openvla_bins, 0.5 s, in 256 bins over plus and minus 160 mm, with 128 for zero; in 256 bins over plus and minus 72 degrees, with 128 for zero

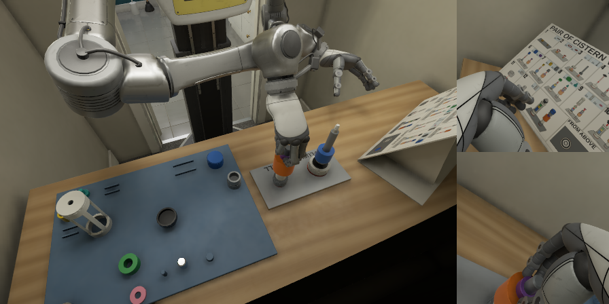R 141 1 565, 3 61 80, 20 78 -60, 24, tips 15 28 135, 26 69 136, 7 69 136, -11 47 60. L 392 -198 728, 25 95 -17, -96 23 -13, 104, tips 9 10 133, 25 -112 135, 6 -113 135, -11 -113 131. Base. Camera 600, -3 -61 -79

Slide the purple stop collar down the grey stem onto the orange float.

128 128 128 128 128 128 91 127 122 128 128 135 128 128 136 128 128 127 130 128 128 128 128 128 128 255 128 128 128 128 128 128 128 128 128 128 128 128 128 128 128
